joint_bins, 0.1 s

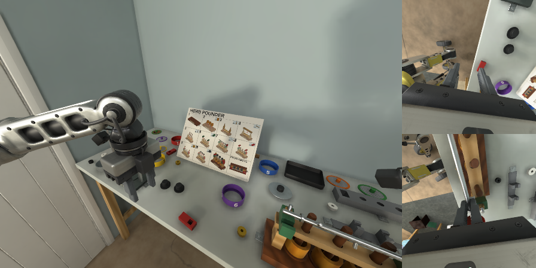R joints 129 76 -116 128 -77 94 -26, 324 -300 187, 0 0 -100, 97 -24 0, 9. L joints 93 63 -75 128 -77 103 -39, 329 230 201, 0 0 -100, 96 -27 0, 43. Torso joints 371. Base. Camera 129 24 476, 87 23 -44, 26 -97 0

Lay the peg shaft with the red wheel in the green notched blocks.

126 128 127 128 126 126 128 1 128 128 128 128 128 128 128 100 128 128 128 128
